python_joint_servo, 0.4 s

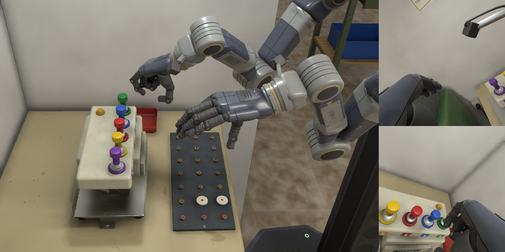R joints -17 43 -19 87 -26 -106 54, 559 -63 1055, 9 -3 -100, 84 -53 9, 21, tips 16 22 106, 17 72 108, 6 43 74, -10 40 66, -21 39 59. L joints -55 28 60 136 -9 -84 -22, 467 192 1138, 47 0 -88, -88 -1 -47, 96, tips 15 12 123, 21 -106 124, 4 -106 125, -13 -107 122, -28 -104 102. Torso joints 667. Base. Camera 610 819 1661, -13 -78 -62, -99 14 4
right.servo_j([-0.294, 0.752, -0.324, 1.510, -0.448, -1.846, 0.935])
right.gripper.move(0.021)
right.move_thumb(0.016, 0.022, 0.106)
right.move_index(0.017, 0.072, 0.108)
right.move_middle(0.006, 0.043, 0.074)
right.move_ring(-0.010, 0.040, 0.066)
right.move_little(-0.021, 0.039, 0.059)
left.servo_j([-0.967, 0.497, 1.047, 2.374, -0.162, -1.473, -0.380])
left.gripper.move(0.096)
left.move_thumb(0.015, 0.012, 0.123)
left.move_index(0.021, -0.106, 0.124)
left.move_middle(0.004, -0.106, 0.125)
left.move_ring(-0.013, -0.107, 0.122)
left.move_little(-0.028, -0.104, 0.102)
torso.move(0.667)
base.move(0.000, 0.000, 0.000)

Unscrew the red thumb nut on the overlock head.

right.servo_j([-0.361, 0.935, -0.245, 1.105, -0.484, -1.818, 1.202])
right.move_thumb(0.016, 0.021, 0.106)
right.move_index(0.017, 0.073, 0.107)
right.move_middle(0.006, 0.044, 0.075)
left.servo_j([-0.966, 0.497, 1.047, 2.374, -0.161, -1.473, -0.380])
